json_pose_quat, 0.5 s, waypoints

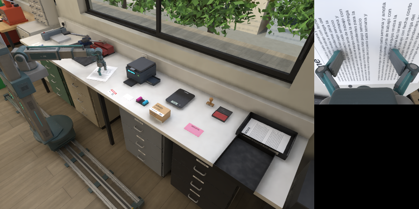R 550 -426 3, 1 0 -100, -92 -39 -1, 96. Base. Camera -412 -1997 1101, 57 50 -66, 65 -76 -1
{"arm": {"position": [0.550, -0.426, 0.003], "rotation": [0.003, -0.835, 0.551, -0.003], "gripper": 0.096}, "base": [0.000, 0.000, 0.000]}

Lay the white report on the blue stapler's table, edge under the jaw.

{"arm": {"position": [0.453, -0.456, -0.001], "rotation": [0.000, -0.714, 0.700, -0.001]}}
